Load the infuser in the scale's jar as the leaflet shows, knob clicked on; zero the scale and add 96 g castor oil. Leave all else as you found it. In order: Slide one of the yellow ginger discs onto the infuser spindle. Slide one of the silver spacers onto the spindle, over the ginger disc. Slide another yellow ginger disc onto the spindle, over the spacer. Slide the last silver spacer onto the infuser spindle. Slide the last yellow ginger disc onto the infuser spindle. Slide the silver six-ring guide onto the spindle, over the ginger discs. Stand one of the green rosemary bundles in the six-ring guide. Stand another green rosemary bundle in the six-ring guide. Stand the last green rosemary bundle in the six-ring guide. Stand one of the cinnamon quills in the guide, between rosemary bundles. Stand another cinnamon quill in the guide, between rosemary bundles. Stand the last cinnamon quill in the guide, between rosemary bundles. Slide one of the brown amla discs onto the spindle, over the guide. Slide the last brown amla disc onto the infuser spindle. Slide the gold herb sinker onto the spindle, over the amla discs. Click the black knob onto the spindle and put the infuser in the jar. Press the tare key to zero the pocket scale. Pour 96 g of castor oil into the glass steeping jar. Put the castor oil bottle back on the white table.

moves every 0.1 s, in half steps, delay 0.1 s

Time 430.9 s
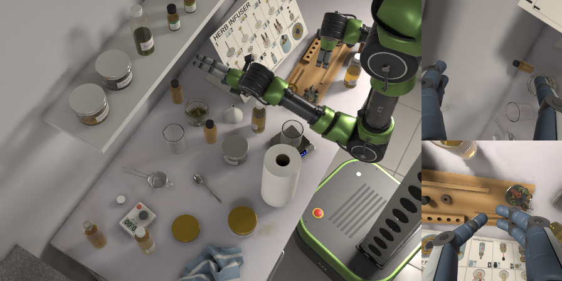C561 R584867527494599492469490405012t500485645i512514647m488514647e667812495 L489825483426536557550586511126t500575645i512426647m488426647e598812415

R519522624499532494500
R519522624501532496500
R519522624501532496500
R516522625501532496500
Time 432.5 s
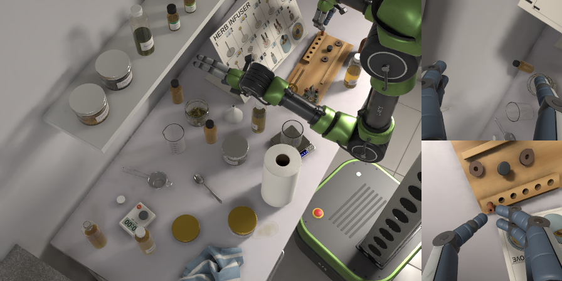C561 R591880580498600492430493429012t500485645i512514647m488514647e645805517 L490825483426536557550586511126t500575645i512426647m488426647e598812415

R498518499i500501500
R498520499
R501522498
R501522498
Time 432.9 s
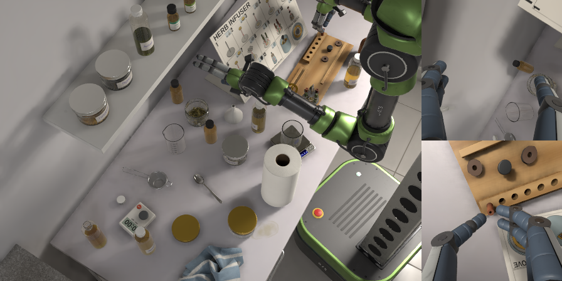C561 R591883580498600492430493429015t500483645i512515647m488515647e644805517 L490825483426536557550586511126t500575645i512426647m488426647e598812415

R503516500
hold
hold
hold
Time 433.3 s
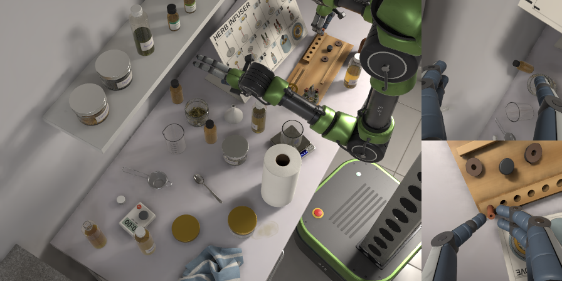C561 R591886580498600492430493429015t500483645i512515647m488515647e643804518 L490825483426536557550586511126t500575645i512426647m488426647e598812415

R501498498t500504500i500496500m500496500
Rt500505500i500495500m500495500
Rt500505500i500495500m500495500
Rt500502499i500498499m500498499
Rt500503499i500497499m500497499
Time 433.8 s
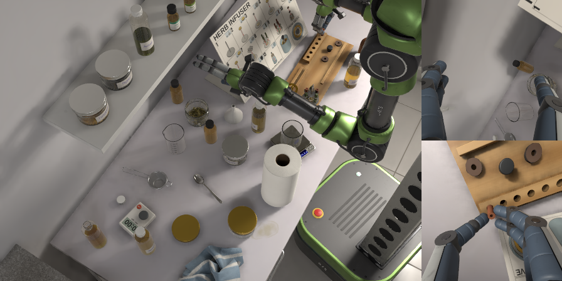C561 R591886580498600492430493429006t500488646i512511647m488511647e643804518 L490825483426536557550586511126t500575645i512426647m488426647e598812415

Rt500503499i500497499
hold
R501492498
R500484500i500496499
